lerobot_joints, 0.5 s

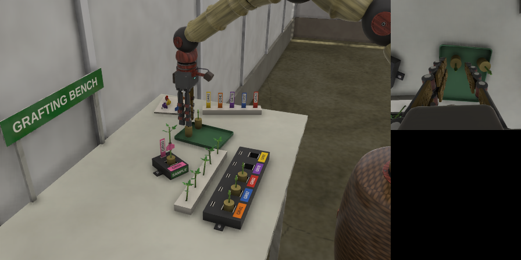R joints -1 43 19 63 0 55 -17, 769 10 80, 0 0 -100, 30 -95 0, 37. Torso joints 247. Base. Camera -3 902 669, 56 -68 -48, -77 -63 -1
{"j1.pos": -0.6, "j2.pos": 42.6, "j3.pos": 19.1, "j4.pos": 62.7, "j5.pos": 0.1, "j6.pos": 55.3, "j7.pos": -16.8, "grip.pos": 28, "t1.pos": 247.4, "forward.pos": 0.0, "left.pos": 0.0, "turn_left.pos": 0.0}

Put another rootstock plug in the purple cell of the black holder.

{"j1.pos": -0.7, "j2.pos": 44.2, "j3.pos": 20.2, "j4.pos": 62.6, "j5.pos": 0.2, "j6.pos": 52.7, "j7.pos": -16.8, "grip.pos": 28, "t1.pos": 247.4, "forward.pos": 0.0, "left.pos": 0.0, "turn_left.pos": 0.0}
